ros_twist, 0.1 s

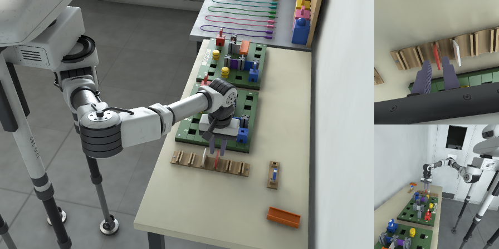R 665 -15 892, 0 -1 -100, -100 2 0, 20. Base. Camera 760 -872 1807, -16 71 -69, 98 22 0

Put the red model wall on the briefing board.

twist: {linear: {x: -0.001, y: 0.004, z: -0.088}, angular: {x: 0.00, y: 0.00, z: 0.00}}
gripper: {position: 0.020}
cmd_vel: {linear: {x: 0.000, y: 0.000}, angular: {z: 0.00}}
